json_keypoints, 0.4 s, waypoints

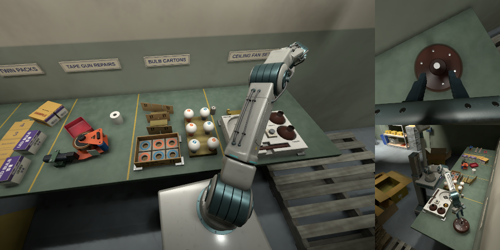R 612 -528 160, 37 -19 -91, -47 -88 -1, 41. Base. Camera -3 133 668, 60 -13 -79, -22 -98 0
{"arm": {"points": [568.4, -505.5, 269.1, 626.7, -501.5, 159.9, 597.9, -555.3, 159.6]}, "base": [0.0, 0.0, 0.000]}

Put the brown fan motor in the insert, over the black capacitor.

{"arm": {"points": [594.7, -518.9, 201.0, 653.1, -514.9, 91.9, 624.2, -568.7, 91.5]}}
